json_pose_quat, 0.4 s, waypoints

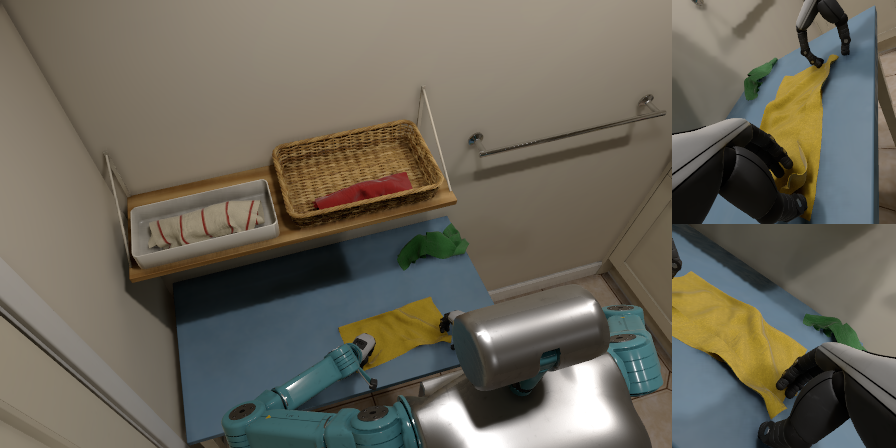R 375 -96 18, -1 21 -98, 100 7 0, 42, tips 15 19 125, 21 75 126, 4 75 125. L 376 161 29, 0 0 -100, -76 65 0, 32, tips 15 -23 124, 21 -70 125, 4 -70 125. Base. Camera -164 346 1386, 60 -14 -79, -27 -96 -3
{"right": {"position": [0.375, -0.096, 0.018], "rotation": [0.077, -0.677, -0.728, -0.073], "gripper": 0.042, "thumb": [0.015, 0.019, 0.125], "index": [0.021, 0.075, 0.126], "middle": [0.004, 0.075, 0.125]}, "left": {"position": [0.376, 0.161, 0.029], "rotation": [0.001, 0.417, -0.909, 0.002], "gripper": 0.032, "thumb": [0.015, -0.023, 0.124], "index": [0.021, -0.070, 0.125], "middle": [0.004, -0.070, 0.125]}, "base": [0.000, 0.000, 0.000]}

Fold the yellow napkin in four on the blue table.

{"right": {"position": [0.353, -0.098, 0.018], "thumb": [0.015, 0.018, 0.125], "index": [0.021, 0.076, 0.126]}, "left": {"rotation": [0.000, 0.418, -0.909, 0.001], "gripper": 0.030, "thumb": [0.015, -0.024, 0.124], "index": [0.021, -0.069, 0.125]}}
